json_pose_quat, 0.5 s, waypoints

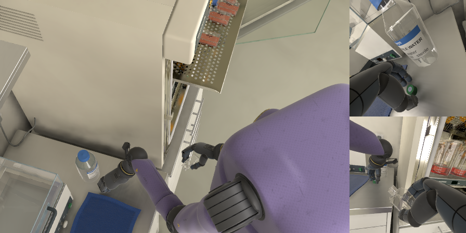R 329 162 997, 0 56 -83, 95 27 18, 19, tips 17 22 105, 26 57 106, 7 57 106. L 407 435 930, 0 0 -100, 1 -100 0, 32, tips 17 -17 105, 26 -65 106, 7 -65 106. Camera -178 545 2505, 41 -25 -88, -47 -88 3
{"right": {"position": [0.329, 0.162, 0.997], "rotation": [0.173, -0.554, -0.778, -0.240], "gripper": 0.019, "thumb": [0.017, 0.022, 0.105], "index": [0.026, 0.057, 0.106], "middle": [0.007, 0.057, 0.106]}, "left": {"position": [0.407, 0.435, 0.930], "rotation": [0.000, -1.000, -0.003, 0.001], "gripper": 0.032, "thumb": [0.017, -0.017, 0.105], "index": [0.026, -0.065, 0.106], "middle": [0.007, -0.065, 0.106]}}

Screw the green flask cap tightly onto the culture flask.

{"right": {"gripper": 0.005, "thumb": [0.019, 0.046, 0.097], "index": [0.026, 0.040, 0.100], "middle": [0.007, 0.048, 0.104]}, "left": {"position": [0.407, 0.436, 0.926], "gripper": 0.026, "thumb": [0.017, -0.020, 0.105], "index": [0.026, -0.061, 0.106], "middle": [0.007, -0.061, 0.106]}}
